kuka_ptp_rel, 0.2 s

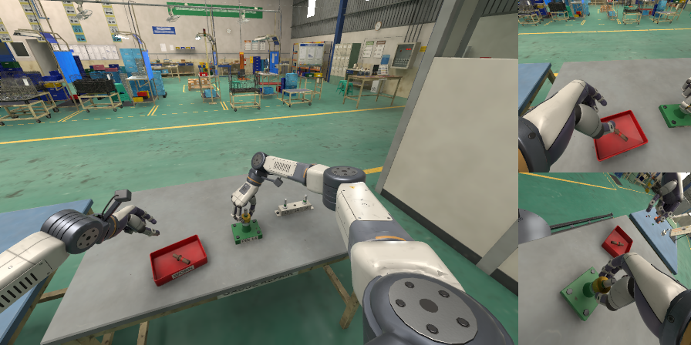R joints 74 54 -84 53 123 -80 -94, 581 -412 93, -1 -1 -100, 6 100 -1, 28, tips 14 24 124, 24 68 125, 7 68 125, -10 40 60, -21 40 55. L joints 77 14 -82 75 62 -43 68, 655 -117 188, -9 -56 -82, -98 18 -1, 22, tips 15 -21 124, 15 -73 126, 6 -43 74, -10 -40 66, -22 -39 60. Torso joints 760. Base. Camera 116 -61 645, 63 -58 -52, -67 -74 0

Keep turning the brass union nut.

R: PTP_REL {A1 -1.01, A2 7.39, A3 -1.38, A4 13.29, A5 -4.36, A6 17.31, A7 23.44}
R: GRIP(14.0)
R: SET_ring({ring_x 0.1, ring_y 1.0, ring_z -1.9})
R: SET_little({little_x -0.6, little_y -0.2, little_z -1.7})
L: PTP_REL {A1 -0.18, A2 -0.05, A3 -0.08, A4 -0.13, A5 -0.12, A6 0.19, A7 -0.03}
SET_torso({t1 2.1})
